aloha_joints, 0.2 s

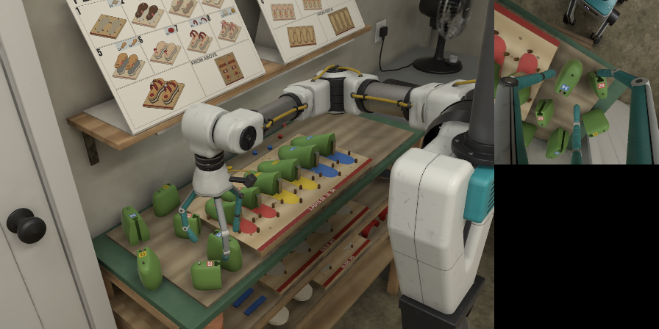R joints 83 17 -84 115 82 -97 6, 471 75 86, 0 0 -100, -1 100 0, 97, tips 0 -55 199, 48 27 199, -48 28 199. Torso joints 318. Base. Camera -148 606 785, 59 -61 -53, -74 -67 -5
[1.451, 0.304, -1.469, 2.003, 1.431, -1.685, 0.104, 0.56, 0.000, -0.055, 0.199, 0.048, 0.027, 0.199, -0.048, 0.028, 0.199, 0.318, 0.000, 0.000, 0.000]

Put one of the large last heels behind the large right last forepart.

[1.414, 0.306, -1.503, 1.994, 1.378, -1.656, 0.095, 0.56, 0.000, -0.056, 0.199, 0.048, 0.027, 0.199, -0.048, 0.028, 0.199, 0.318, 0.000, 0.000, 0.000]
